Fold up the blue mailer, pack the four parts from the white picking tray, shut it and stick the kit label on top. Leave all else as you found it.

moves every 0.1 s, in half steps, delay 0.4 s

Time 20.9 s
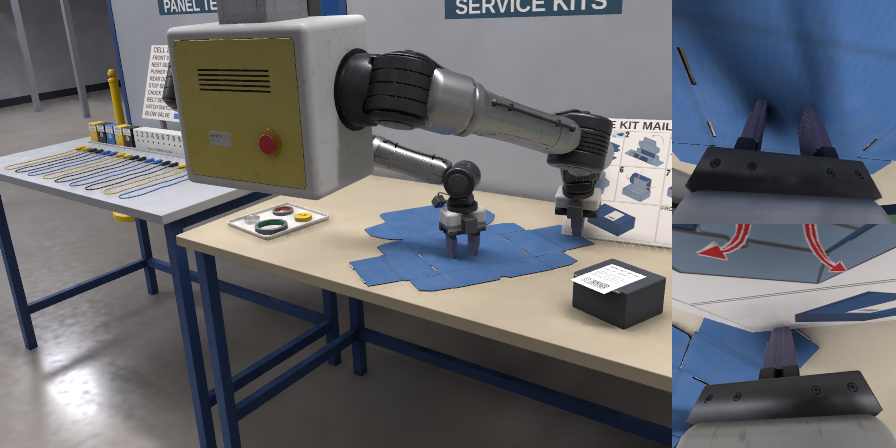C520 R637651627513596524588500452000e606575544 L565655612500600501597500525041e491583636

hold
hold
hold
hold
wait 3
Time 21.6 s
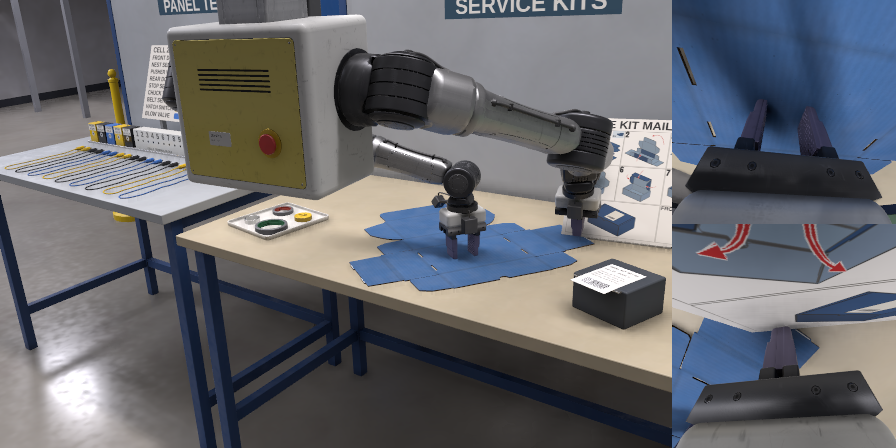C520 R637651627513596524588500452000e606575544 L565655612500600501597500525041e491583636

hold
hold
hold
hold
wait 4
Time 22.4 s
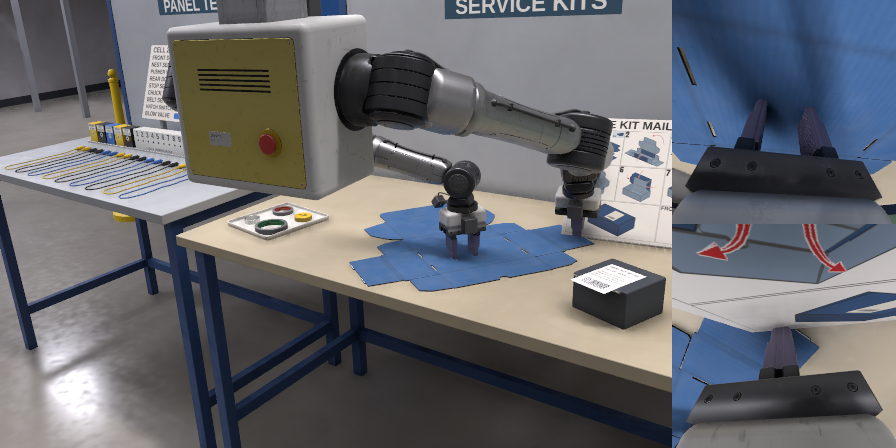C520 R637651627513596524588500452000e606575545 L565655612500600501597500525041e491583636

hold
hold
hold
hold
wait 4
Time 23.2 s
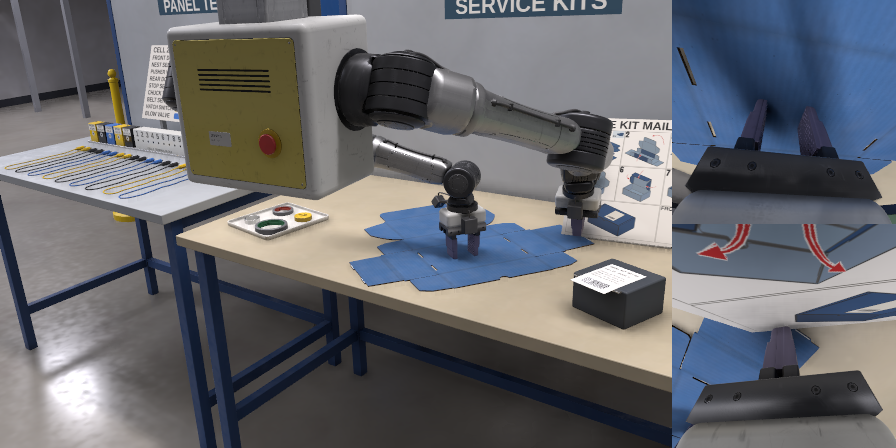C520 R637651627513596524588500452000e606575545 L565655612500600501597500525041e491583636

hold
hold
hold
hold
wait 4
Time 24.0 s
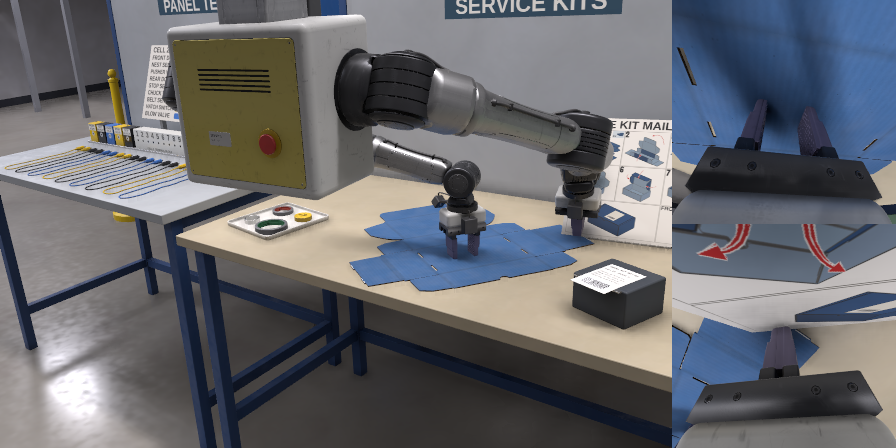C520 R637651627513596524588500452000e606575545 L565655612500600501597500525041e491583636

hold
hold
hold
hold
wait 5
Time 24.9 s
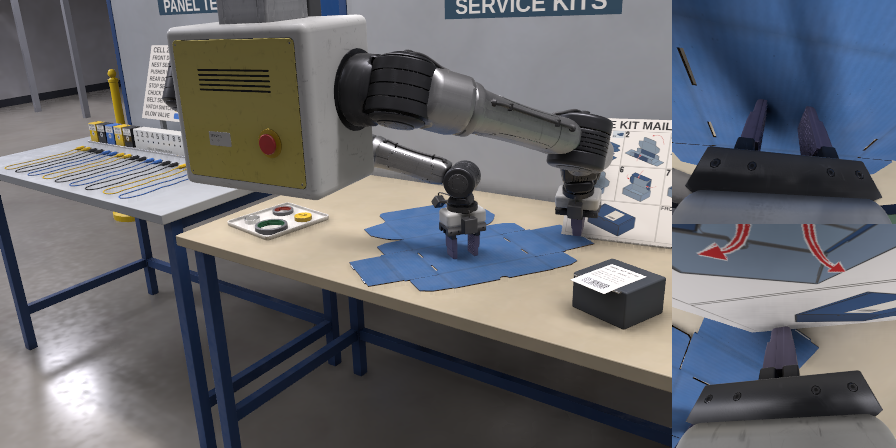C520 R637651627513596524588500452000e606575545 L565655612500600501597500525041e491583636

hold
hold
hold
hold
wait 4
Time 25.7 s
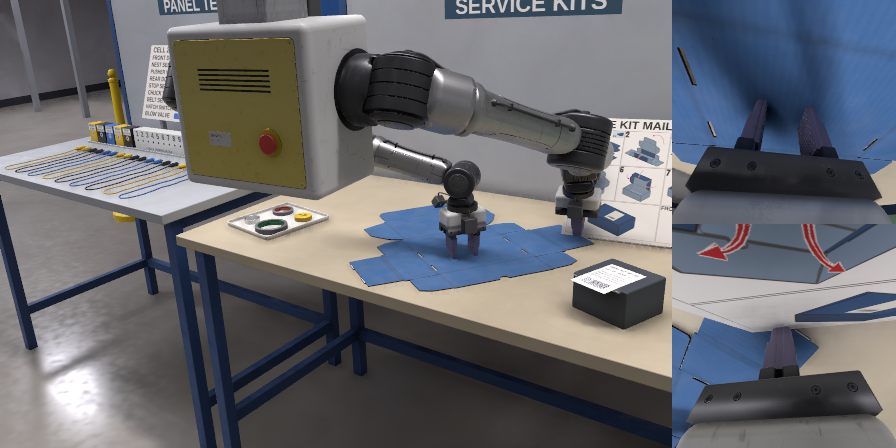C520 R637651627513596524588500452000e606575545 L565655612500600501597500525041e491583636

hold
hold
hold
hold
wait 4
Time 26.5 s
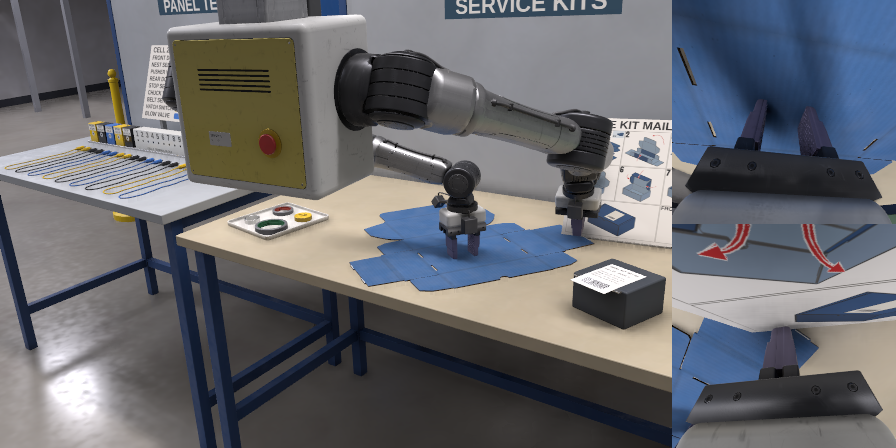C520 R637651627513596524588500452000e606575545 L565655612500600501597500525041e491583636

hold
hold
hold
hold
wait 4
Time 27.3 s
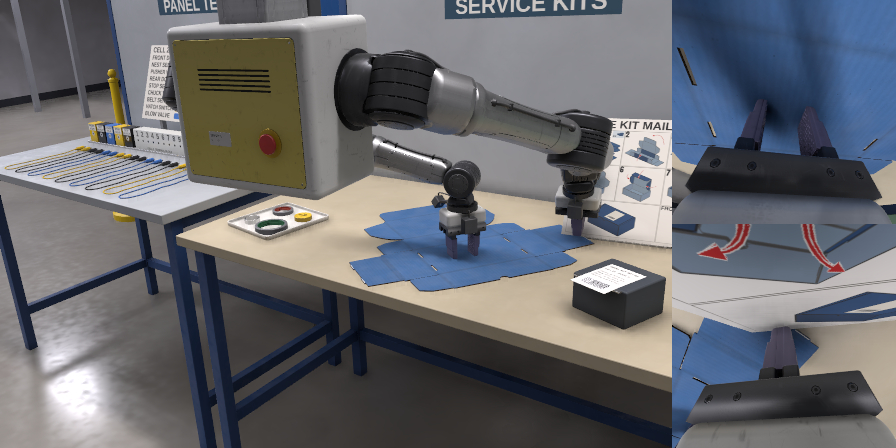C520 R637651627513596524588500452000e606575545 L565655612500600501597500525041e491583636

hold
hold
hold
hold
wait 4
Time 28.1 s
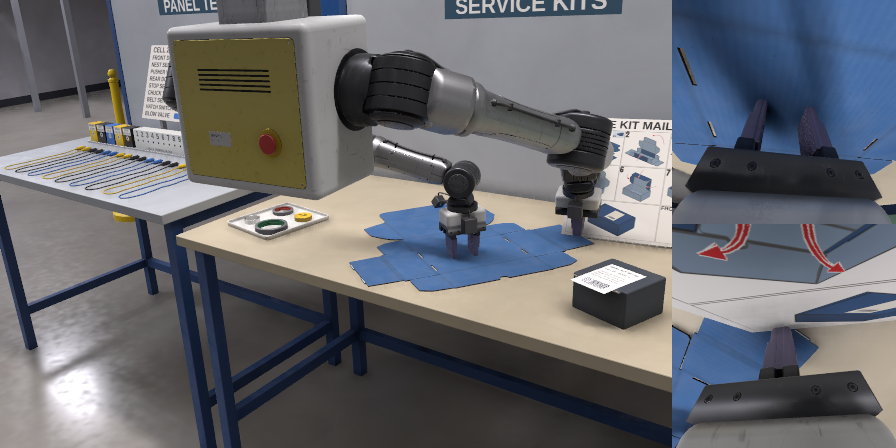C520 R637651627513596524588500452000e606575545 L565655612500600501597500525041e491583636

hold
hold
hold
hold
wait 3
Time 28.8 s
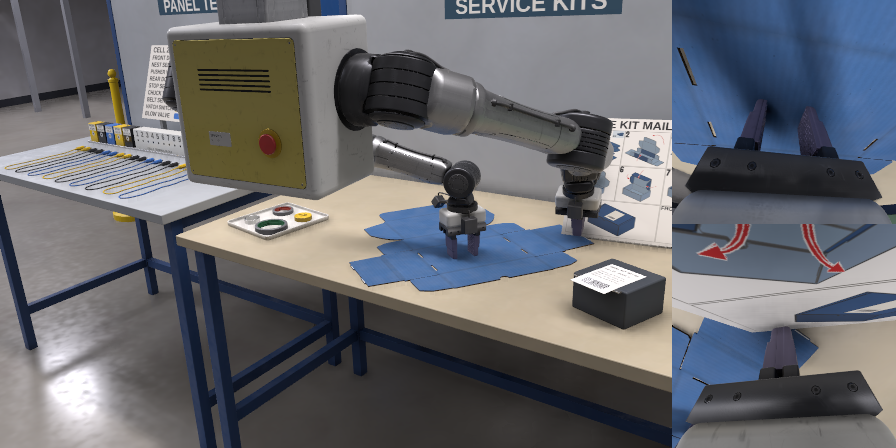C520 R637651627513596524588500452000e606575545 L565655612500600501597500525041e491583636

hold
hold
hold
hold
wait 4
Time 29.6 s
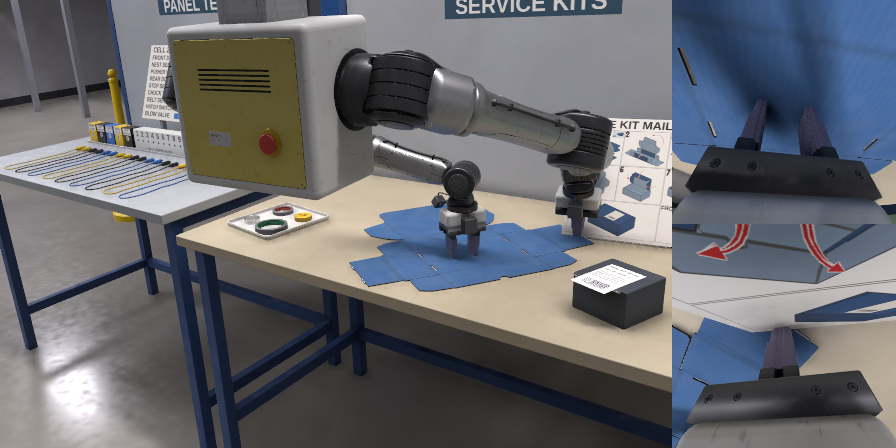C520 R637651627513596524588500452000e606575545 L565655612500600501597500525041e491583636

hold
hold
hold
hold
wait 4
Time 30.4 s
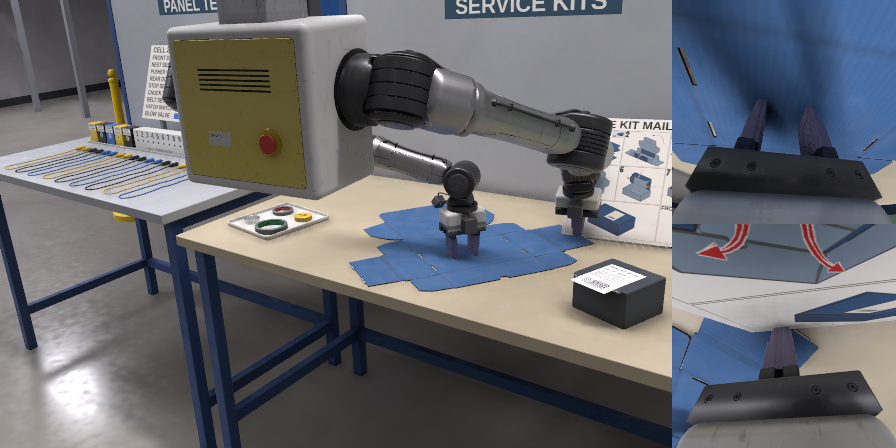C520 R637650627513596524588500452000e606575545 L565655612500600501597500525041e491583636

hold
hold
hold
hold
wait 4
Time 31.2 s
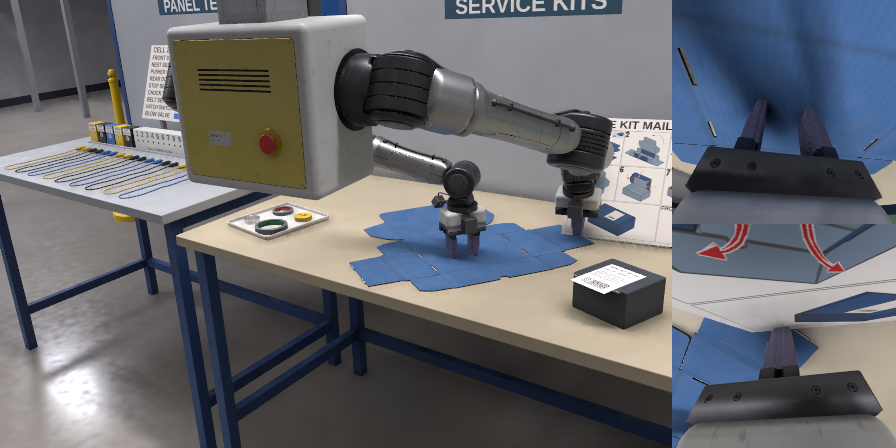C520 R637651627513596524588500452000e606575545 L565655612500600501597500525041e490583636

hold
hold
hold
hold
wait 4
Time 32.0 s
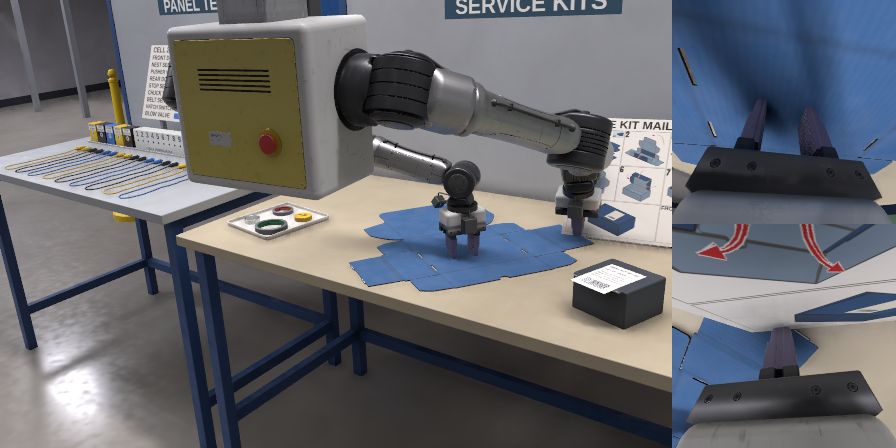C520 R637650627513596524588500452000e606575545 L565655612500600501597500525041e490583636

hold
L495508496
L495486496
L494458499497502501497e497474521
L494430519498508499500e492456536
L492420547500514500490e484450545
L484436579500526500500
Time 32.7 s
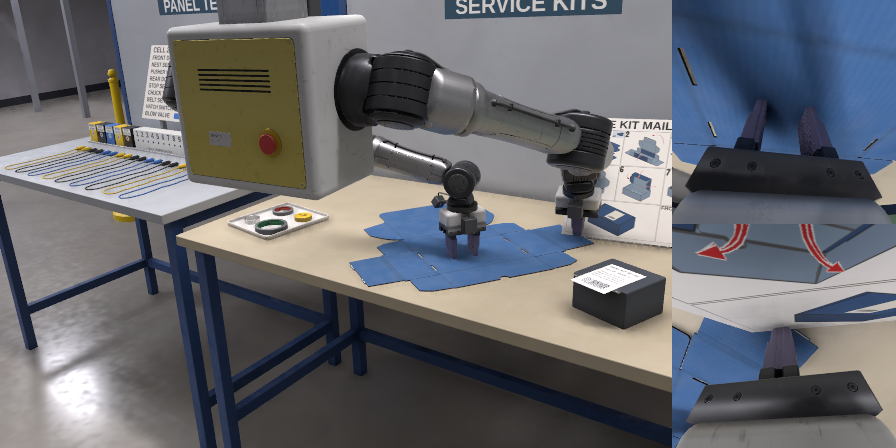C520 R637651627513596524588500452000e606575545 L565655612500600501597500525041e490583636

L476456601500536500491
L472466615499540502500
L474466620499542502494
L475466618500542500500
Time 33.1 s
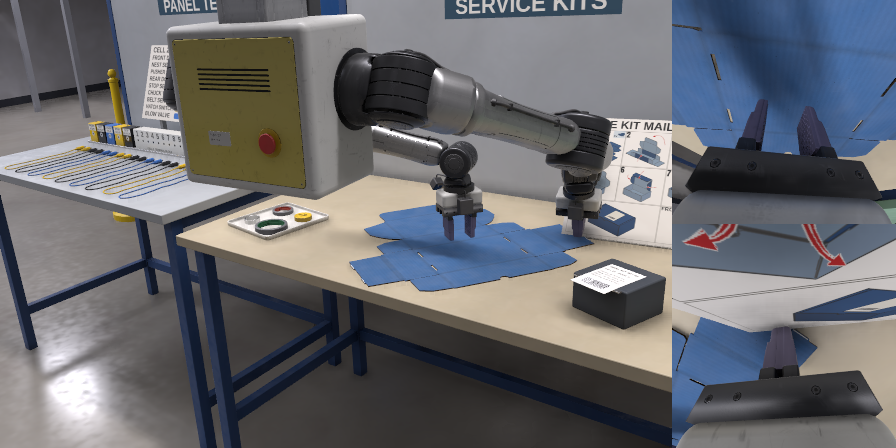C520 R637651627513596524587500451000e605575545 L563642616500600500598500519035e488575643

L475466618500542500494e466466533
L473468617500542500500e474464528
L474468620500542500495
L474468620500542500500
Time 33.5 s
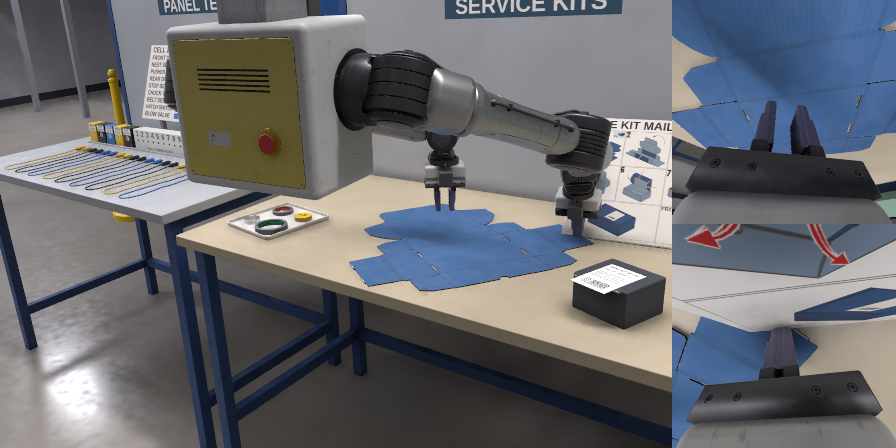C520 R637651627513596524587500451000e605575545 L558633640500600500599500490019e479568654

L473468617500542500500
L475466614501540498500
L478468606501538498493
L483478582502530501500
